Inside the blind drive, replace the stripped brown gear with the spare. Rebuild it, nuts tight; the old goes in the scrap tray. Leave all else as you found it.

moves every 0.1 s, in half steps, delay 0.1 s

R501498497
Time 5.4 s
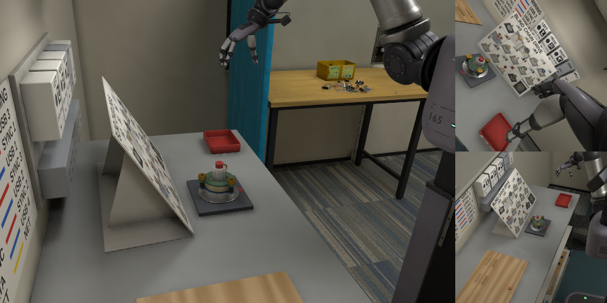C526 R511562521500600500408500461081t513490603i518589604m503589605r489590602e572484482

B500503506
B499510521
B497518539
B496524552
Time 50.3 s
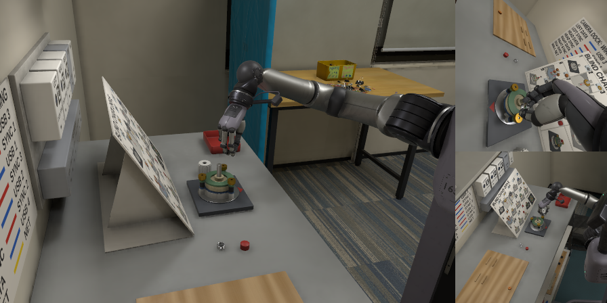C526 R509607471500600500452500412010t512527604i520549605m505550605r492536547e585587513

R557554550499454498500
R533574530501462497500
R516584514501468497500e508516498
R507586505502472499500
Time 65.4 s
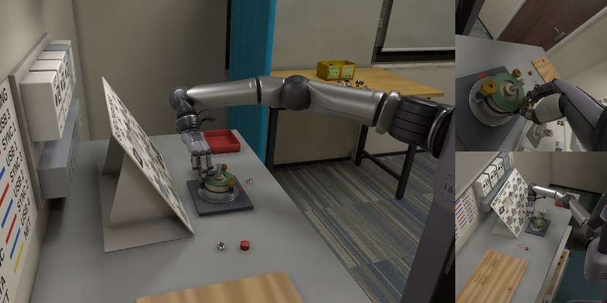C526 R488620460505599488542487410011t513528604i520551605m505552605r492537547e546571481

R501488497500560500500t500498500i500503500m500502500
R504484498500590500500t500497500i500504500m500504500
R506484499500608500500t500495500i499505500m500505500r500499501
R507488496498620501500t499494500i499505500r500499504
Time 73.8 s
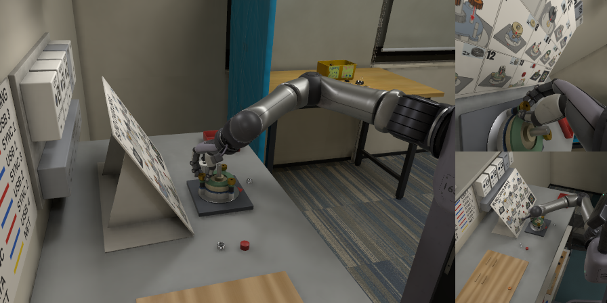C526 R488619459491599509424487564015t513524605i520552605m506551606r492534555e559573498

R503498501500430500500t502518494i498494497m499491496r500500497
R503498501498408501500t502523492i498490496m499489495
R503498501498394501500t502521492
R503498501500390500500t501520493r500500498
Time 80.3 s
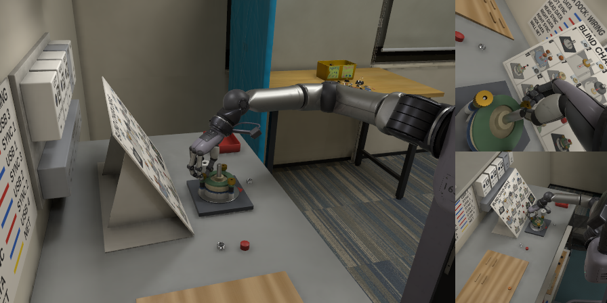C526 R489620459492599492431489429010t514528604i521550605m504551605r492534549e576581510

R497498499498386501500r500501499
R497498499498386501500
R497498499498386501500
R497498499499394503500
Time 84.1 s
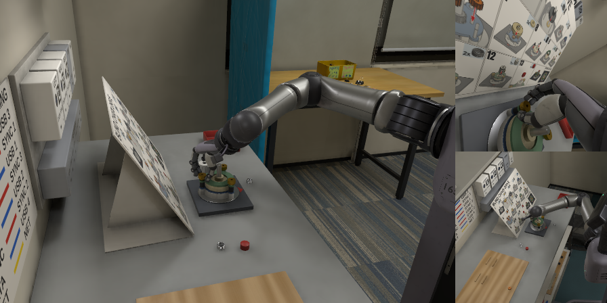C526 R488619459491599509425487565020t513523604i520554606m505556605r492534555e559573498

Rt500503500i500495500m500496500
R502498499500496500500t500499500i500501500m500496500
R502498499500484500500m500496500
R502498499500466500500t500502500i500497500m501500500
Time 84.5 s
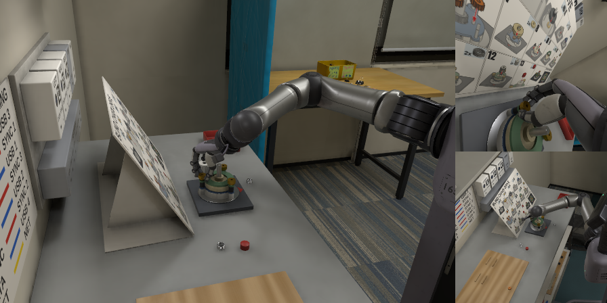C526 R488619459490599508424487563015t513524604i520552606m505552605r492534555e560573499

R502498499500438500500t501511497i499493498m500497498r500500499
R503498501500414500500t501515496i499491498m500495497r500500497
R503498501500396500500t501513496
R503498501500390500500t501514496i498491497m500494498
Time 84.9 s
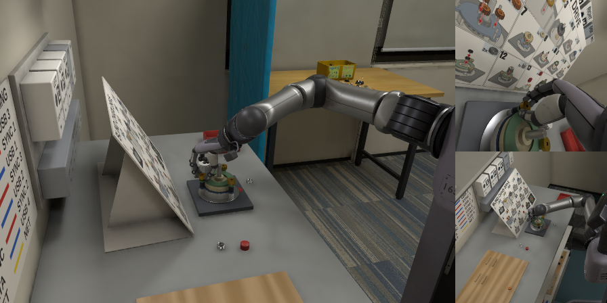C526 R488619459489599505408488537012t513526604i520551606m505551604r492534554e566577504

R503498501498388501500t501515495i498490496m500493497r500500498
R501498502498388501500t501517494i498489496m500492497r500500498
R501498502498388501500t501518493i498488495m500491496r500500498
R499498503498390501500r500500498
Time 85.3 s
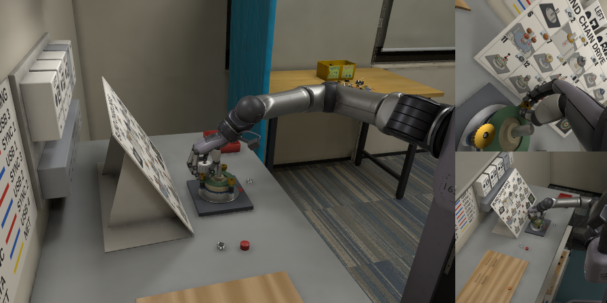C526 R489620459489599497405489473011t514527604i520551605m505551605r492534551e577582510

R498498501498392501500r500500498
R500498500498390501500r500500498
R500498500498388501500
R499498498498386501500
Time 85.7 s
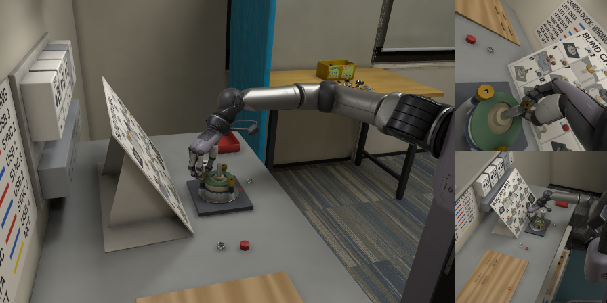C526 R489620459493599491441489420010t514528604i521551605m505551605r492534549e573581508

R499498498498386501500t500517494r500501499
R497498499499386503500
R499496498499396503500
R499496498498412501500
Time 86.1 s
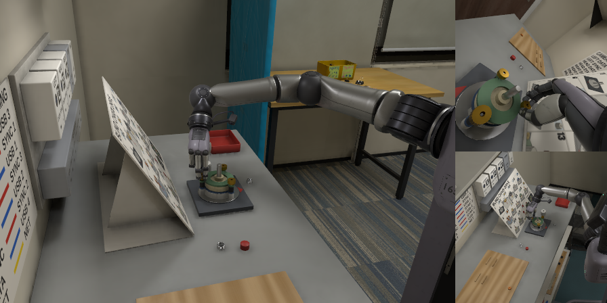C526 R488620459501599488504488401010t513528604i521551605m505551605r492535547e557571496

R501498497498438501500r499501499
R501498497500466500500
hold
hold
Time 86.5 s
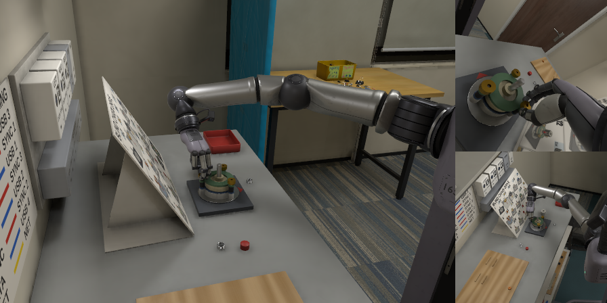C526 R488619459506599488544487411011t513528604i521550605m505551605r491536547e545570479

hold
Rt501517494m499492497
Rt500508497i499495498m500496498
R502496499500506500500t500499500i500501500m501500500
R502492499500530500500t500498500i500502500m501502500
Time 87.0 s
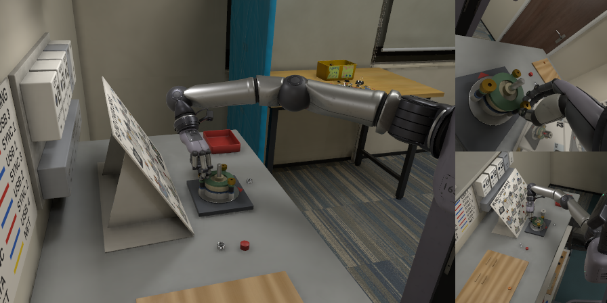C526 R488619459506599488545487412011t513527604i521551605m505551605r491536546e545570478

R503488501501558502500t500498500i500503500m500503500
R505486502501588502500t500497500i500503500m500504500
R509486500500608500500t500495500i499505500m499506500r500499503
R507490496498620501500t499496500i499505500r501498505
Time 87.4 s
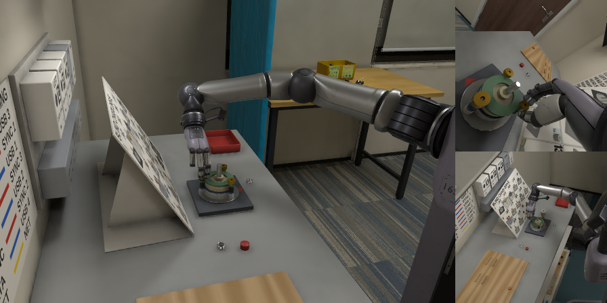C526 R488618460501599489511489401019t513524604i521555605m506555605r491536546e552569490

R505492493498622501500t499497500i499503500r501498506e607578587
R504494494499622503500r500499505e592564561
R503494496499620503500r500500504
R503494496497618504500
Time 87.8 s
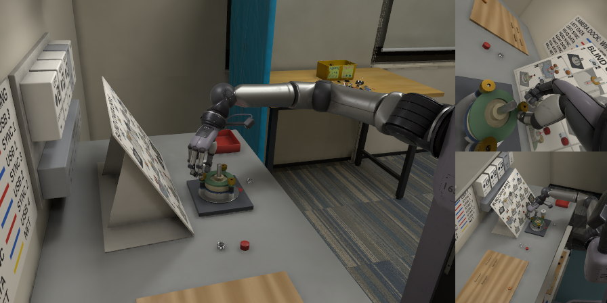C526 R489618459494599491443489419026t513520604i520559605m505559605r492534553e570580507

R502494495497614504500
R502496495499616503500
R499496494499618503500
R500502496501622502500
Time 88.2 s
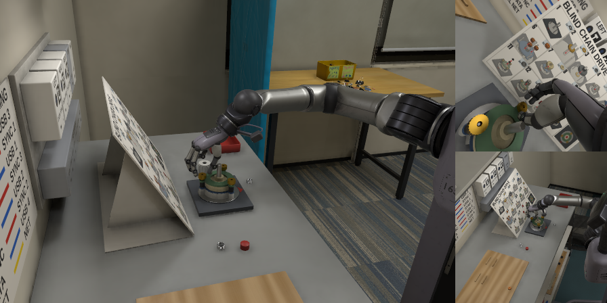C526 R489617459489599497404488474025t511522604i520559605m505559605r492534555e577582510

R500506496501624502500t501498501
R498510496501618502500
R498512496501604502500
R499508498503574501500
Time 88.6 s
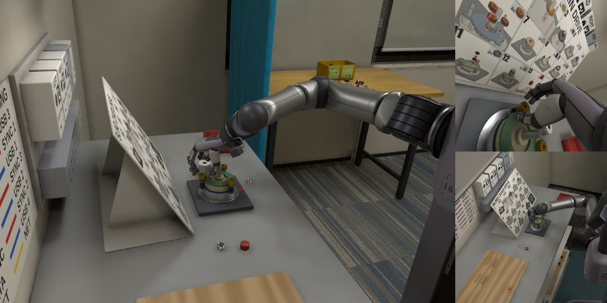C526 R489618458489599505410488542027t513519605i520559605m505559605r492534555e567577505

R500504500503542501500
hold
hold
hold
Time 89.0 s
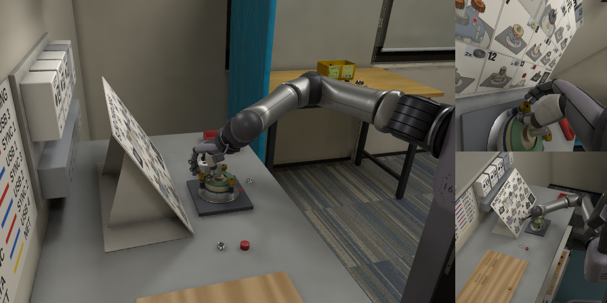C526 R488619459490599508424487563027t513519605i520559605m505559605r492534555e560573499

R502498499502498499500t500503500i500498500m500499500
R502498499502496499500t500506500i500494500m500496501
R503498501500496500500t500506500
R503498501500496500500t500506500i500494500m500495500
R502498499500496500500t500506500i500494500m500494500
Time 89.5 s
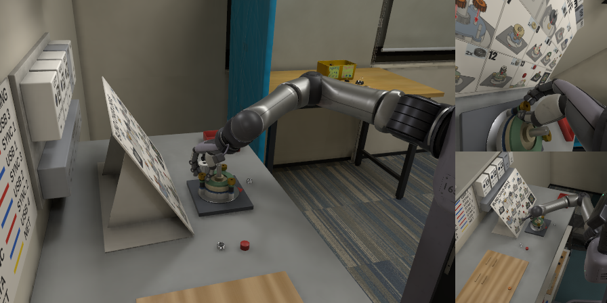C526 R488619459490599509423487562019t513524605i520554606m505556606r492534555e560573499

R501498497500492500500t500500499i500494500m500494500
R502500499500476500500i500499499m500494499
R502500499500454500500t500508498i499496499m500498499
R503500501499422498500t501518495i498493497m500495497r500500499
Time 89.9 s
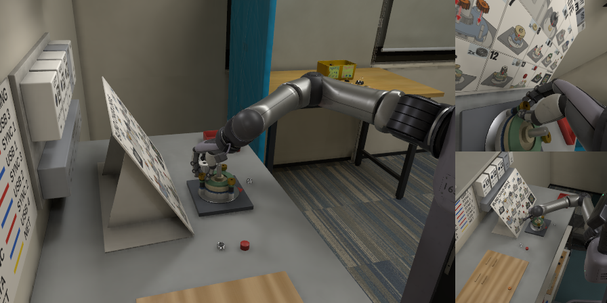C526 R488619459490599508420487558014t513524605i520551606m505551606r492534555e561573500

R503498501499396498500t502524492i498489496m500492496r500500498
R503498501500382500500t501518495i498490497m500494497
R503498501499376503500t501518494i498489496m500493497r500500498
R501500502499380503500t502519493i498487495m500492496r500500498
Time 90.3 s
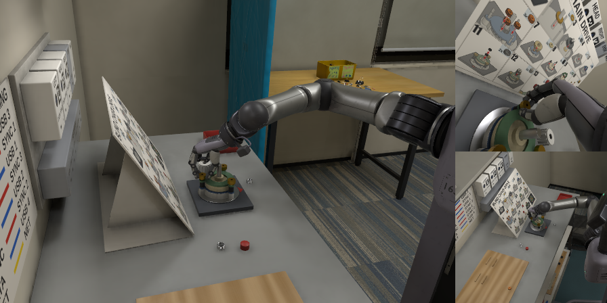C526 R489619459489599502401489508011t513528605i520552606m505551605r492534553e573580508

R500500500499386503500t502521492i498485495m500490495r500500498
R500500500498388501500r500500498
R500500500500388500500m499490495r500500498
R500500500500384500500t503521492r500500498
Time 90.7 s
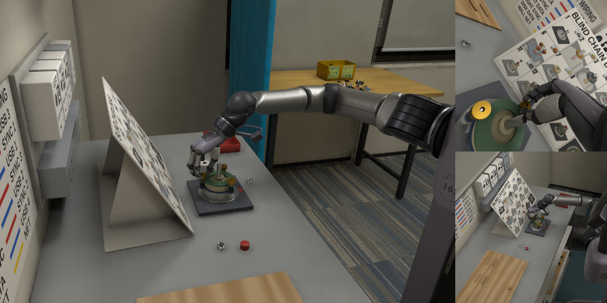C526 R489619459490599493419488443011t512528605i521552606m506551605r492534551e577583510

R499500498500378500500
R500500500498374501500t504521492r500501498
R500498500498374501500
R499498498498382501500
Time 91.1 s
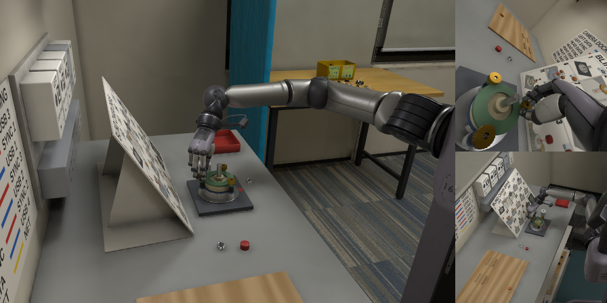C526 R488620459497599488475488404010t513528605i521551606m505551605r492535549e565576503

R498496496500398500500
R502496495500426500500t501520492i497486494r500501499
R503498496500458500500t499517494i497487495m500492497
Rt498514495i497489496m500494498
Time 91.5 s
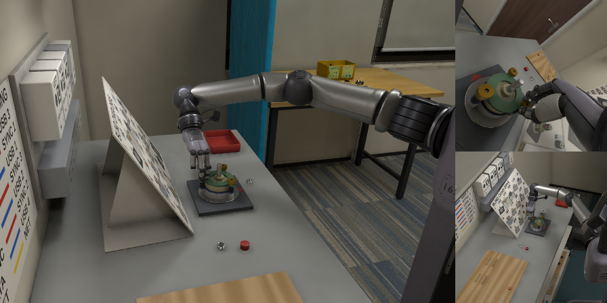C526 R488619459504599488535487407009t515529605i521551606m504550605r492536548e548569483

Rt499515495
Rt499515495
R504498498m501494497
Rt500508498i499495498m501497499
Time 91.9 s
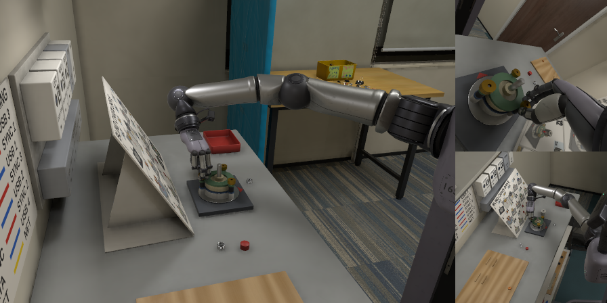C526 R488619459505599488542487410010t514528605i521551606m504550605r492536547e546569479

R504498498500502500500t500501500i501500500m499500500
R504496498500516500500t500499500i500502500m499502500
R504490500500542500500t500498500i500503500m499503500
R505486502501574502500t500497500i499504500m500504500
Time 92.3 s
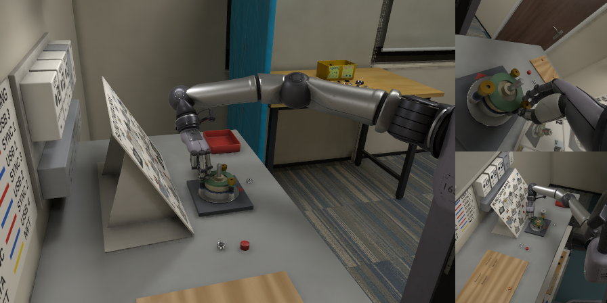C526 R488619459505599488538487408014t514526605i521553606m504552605r492536547e546569481

R507484501501600502500t500493499i500508499m500507500r500499502
R507488496500614500500t499494499i499505499m501506500r500498505
R505492493498622501500r500498506e606582594
R503494492498622501500t499499500i499500500m501501500r500499505
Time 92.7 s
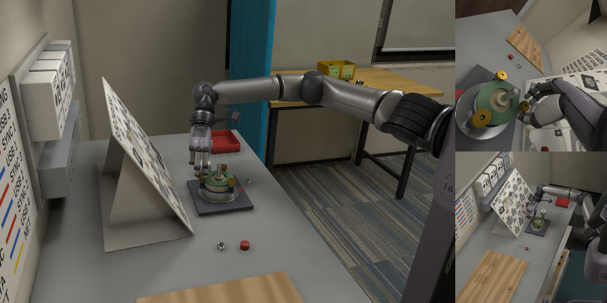C526 R489618460498599489481489402027t514520604i521559605m504559605r492535550e561572500

R503494496499622503500m501500500r500500504
R503492496499618503500
R503494496499616503500
R502496495499614503500
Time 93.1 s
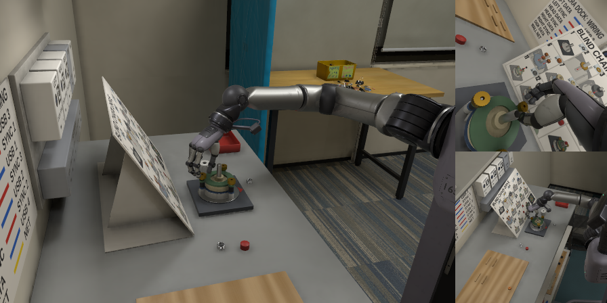C526 R489617459491599493422489439027t513519605i520559605m505559605r492534555e575583509

R500498496499618503500
R499500494499622503500
R500504496501626502500
R498506496501622502500
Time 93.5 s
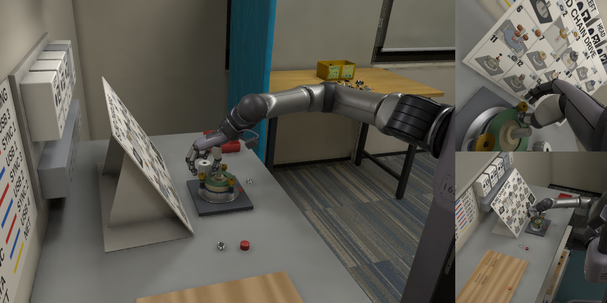C526 R489617459488599500401488504026t513520605i520559605m505559605r492534555e575581509

R499510498503610501500
R499512498503590501500
R500508500503558501500
hold
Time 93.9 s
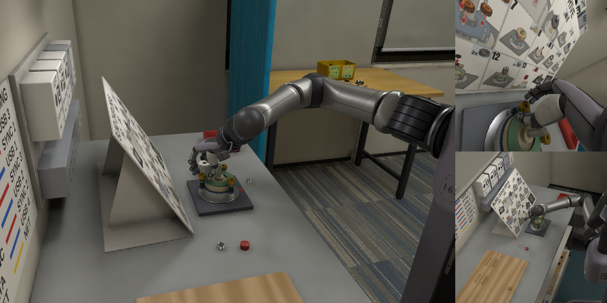C526 R489619459490599507421488560027t513520605i520559605m505559605r492534555e562574501

hold
hold
hold
Rt500505500i500495500m500495500
R501498497500498500500
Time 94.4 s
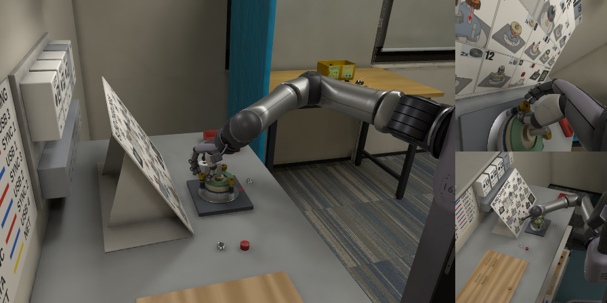C526 R488619459490599509426487566027t513520605i520559605m505559605r492534555e559572498

R501498497500496500500t500505500i500495500m500495500
Rt500504500i500495500m500495500
R502498499500496500500t500505500i500495500m500495500
R502498499500494500500t500499500i500495500m500495500
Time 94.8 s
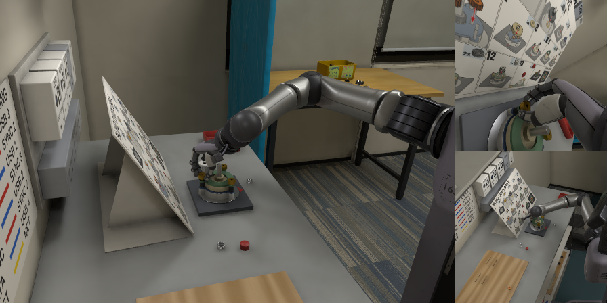C526 R488619459491599509425487565016t513524605i520553605m505553605r492534555e559572498

R502498499500478500500t500502499i500499499m500499499
R503498501500458500500t500510497i499496499m500496498r500500499
R503498501500430500500t501519494i498493497m499492496r500500497
R503498501500408500500t502523491i498489496m499490495
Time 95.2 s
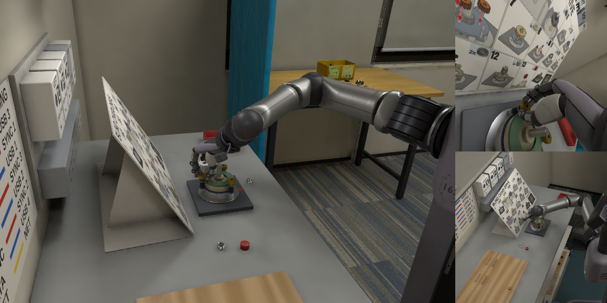C526 R488619459490599507418488556014t513525605i520551605m505551605r492534555e562574501

R503498501500394500500t502522492
R503498501500390500500t501521492r500500498
R501498502501388502500r500500498
R501498502499388503500t500519493i498488496r500500498
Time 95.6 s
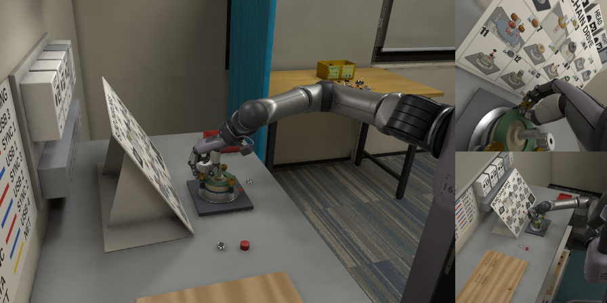C526 R489619459489599501401489501010t514528604i520551605m504550605r492534552e574581509

R499498503499388503500
R498498501498388501500r500500498
R498498501498388501500
R497498499498386501500
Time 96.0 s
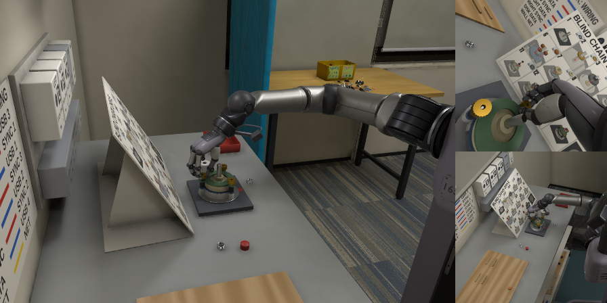C526 R489620459491599493421489440010t514529604i521551605m504551605r492534550e576583510

R499498498498386501500t499518493r500501498
R499498498498386501500
R499498498498386501500
R499496498499388503500
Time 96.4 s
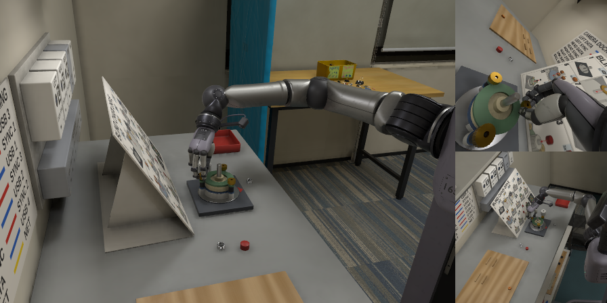C526 R488620459498599488476488404009t514529604i521550605m504551605r492535548e564576503

R498496496499402503500
R500496496498420501500
R502496495498450501500
hold
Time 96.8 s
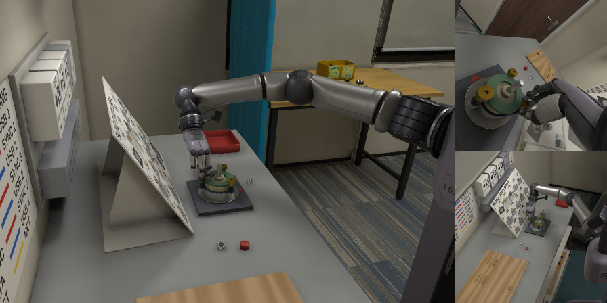C526 R488619459504599488534487407010t514529604i521550605m504551605r492535547e548569484

hold
hold
hold
Rt499510497i498495498m500495498
R504496498500506500500t500501500i500501500m500500501
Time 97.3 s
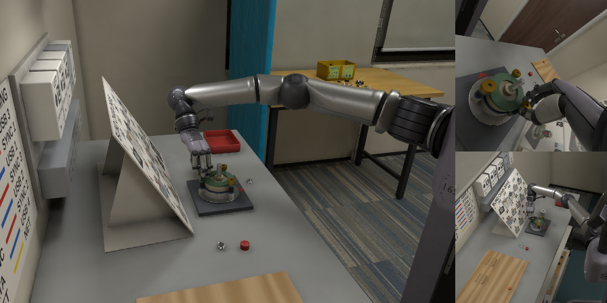C526 R488619459506599488544487411010t514528604i521550605m504550605r492535547e545569479

R502492499500530500500t500499500i500502500m500502500
R503488501501558502500t500498500i500503500m500503500
R505486502501588502500t500497499i500503499m500504499
R507486501500608500500t500494500i500506500m500506500r500499502
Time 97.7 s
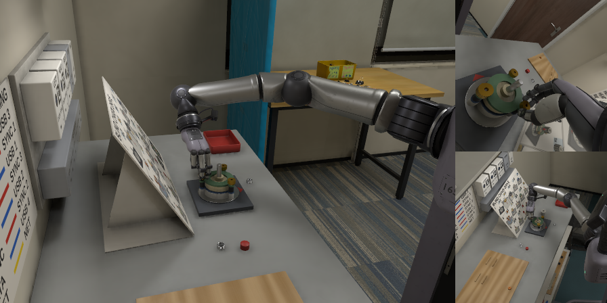C526 R488619459504599488531487406015t514525605i521553606m504552605r492535547e549568485

R507490496498618501500t499495500i499506500m501506500r500499504
R505492493498622501500i499504500r500500505e605588583
R503494492499620503500m501501500r500499505e590572558
R502492495499620503500r500499504
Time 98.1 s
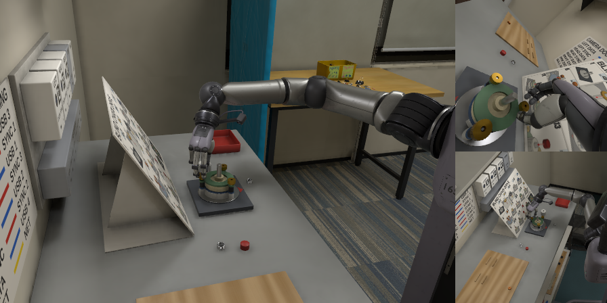C526 R489618459496599489466489406026t513520604i520559605m505559605r492534551e567578505

R501494497499618503500
R501494497499618503500r500500502
R500498496499618503500
R500498496499622503500
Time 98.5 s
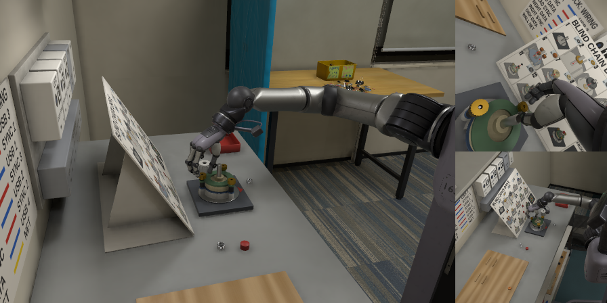C526 R489617459490599495414489451027t513520604i520559605m505559605r492533555e577584510

R501502493499624503500
R500506496501624502500
R498510496501614502500
R497512499503602501500
